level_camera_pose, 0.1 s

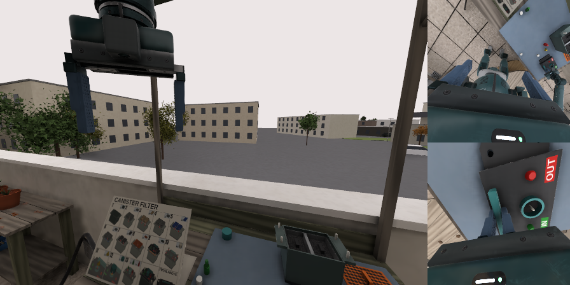R 473 552 208, 0 100 0, 33 0 94, 14. L -113 2 210, 0 100 0, 96 0 29, 110. Base. Camera 608, 0 14 99, 100 0 0
R618638302500600500533500594014 L472500303500600500596500529110 B500500500

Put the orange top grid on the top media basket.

R618638302500600500533500594024 L472500302
